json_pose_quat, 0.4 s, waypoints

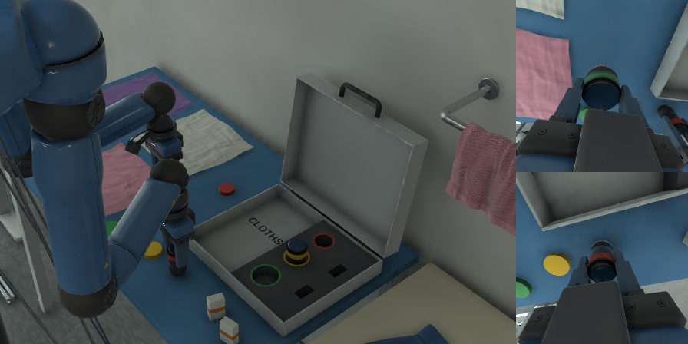R 322 -58 56, 0 0 -100, 0 -100 0, 39. L 416 143 107, 0 0 -100, 0 -100 0, 55. Base. Camera -222 -1116 1198, 47 64 -61, 81 -59 0
{"right": {"position": [0.322, -0.058, 0.056], "rotation": [0.002, -1.000, 0.000, -0.002], "gripper": 0.039}, "left": {"position": [0.416, 0.143, 0.107], "rotation": [0.001, 1.000, 0.000, -0.001], "gripper": 0.055}, "base": [0.000, 0.000, 0.000]}

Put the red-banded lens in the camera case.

{"right": {"position": [0.324, -0.060, 0.096], "gripper": 0.033}, "left": {"position": [0.416, 0.142, 0.108], "rotation": [0.000, 1.000, 0.000, -0.001], "gripper": 0.050}}
